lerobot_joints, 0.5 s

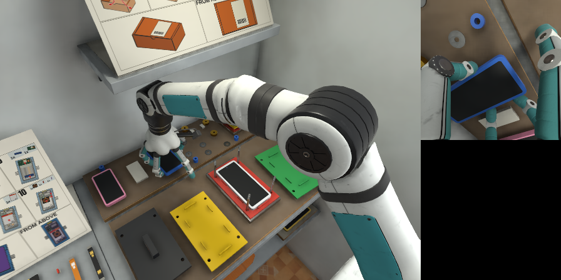R joints -11 34 79 -1 63 -82, 683 114 44, 6 -1 -100, -5 100 -1, 71, tips 0 -44 146, 93 -30 143, 25 36 146, -25 36 146, -99 -33 140. Torso joints 534. Base. Camera 186 309 648, 57 -42 -70, -60 -80 -1
{"j1.pos": -10.8, "j2.pos": 34.0, "j3.pos": 79.4, "j4.pos": -1.3, "j5.pos": 63.1, "j6.pos": -81.7, "grip.pos": 45, "thumb_x.pos": 0.0, "thumb_y.pos": -43.6, "thumb_z.pos": 146.2, "index_x.pos": 93.2, "index_y.pos": -30.3, "index_z.pos": 143.2, "middle_x.pos": 24.9, "middle_y.pos": 35.8, "middle_z.pos": 146.2, "ring_x.pos": -25.4, "ring_y.pos": 35.9, "ring_z.pos": 146.4, "little_x.pos": -99.1, "little_y.pos": -32.6, "little_z.pos": 140.2, "t1.pos": 534.4, "forward.pos": 0.0, "left.pos": 0.0, "turn_left.pos": 0.0}

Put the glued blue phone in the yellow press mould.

{"j1.pos": -13.9, "j2.pos": 24.3, "j3.pos": 90.8, "j4.pos": -3.9, "j5.pos": 61.8, "j6.pos": -76.6, "grip.pos": 36, "thumb_x.pos": 0.0, "thumb_y.pos": -25.6, "thumb_z.pos": 140.6, "index_x.pos": 89.2, "index_y.pos": -29.3, "index_z.pos": 145.2, "middle_x.pos": 19.1, "middle_y.pos": 20.6, "middle_z.pos": 142.3, "ring_x.pos": -18.0, "ring_y.pos": 21.1, "ring_z.pos": 142.2, "little_x.pos": -94.7, "little_y.pos": -31.0, "little_z.pos": 143.1, "t1.pos": 534.5, "forward.pos": 0.0, "left.pos": -0.1, "turn_left.pos": 0.0}
